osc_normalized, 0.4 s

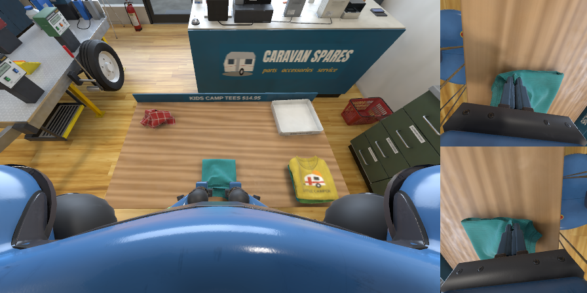R 254 -68 43, 37 0 -93, -93 -1 -37, 4. L 255 82 44, 37 1 -93, 93 1 37, 6. Base. Head 0 62. Camera 94 0 807, 47 0 -88, 0 -100 0

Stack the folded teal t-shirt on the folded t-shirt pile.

[-0.002, 0.000, -0.015, 0.000, 0.000, 0.000, 0.96, -0.003, 0.001, -0.014, 0.000, 0.000, 0.000, 0.84, 0.000, 0.000, 0.000, 0.000, 0.000]
